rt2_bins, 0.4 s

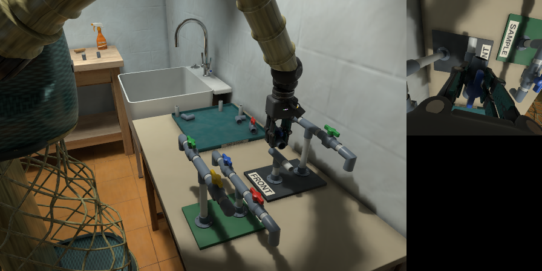R 778 -342 187, 0 4 -100, -99 12 0, 33. Base. Camera 278 -1031 653, 30 82 -48, 94 -35 -2

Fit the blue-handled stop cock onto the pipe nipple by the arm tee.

0 137 55 118 129 129 142 203 128 128 128
